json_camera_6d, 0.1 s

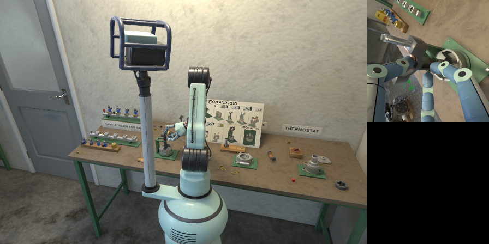R -93 92 1602, -74 46 49, 62 75 23, 22, tips 0 -32 148, 10 6 147, -10 6 147. Base. Camera 996, -3 -87 -49
{"arm": {"position": [-0.093, 0.092, 1.602], "rotation": [0.268, -0.473, 0.839, 0.616, 0.754, 0.228], "gripper": 0.022, "thumb": [0.000, -0.032, 0.148], "index": [0.010, 0.006, 0.147], "middle": [-0.010, 0.006, 0.147]}, "base": [0.000, 0.000, 0.000]}

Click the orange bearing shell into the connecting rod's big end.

{"arm": {"position": [-0.091, 0.096, 1.603], "rotation": [0.268, -0.471, 0.840, 0.626, 0.748, 0.220], "gripper": 0.007, "thumb": [0.000, -0.022, 0.146], "index": [0.010, 0.006, 0.147], "middle": [-0.010, 0.006, 0.147]}, "base": [0.000, 0.000, 0.000]}
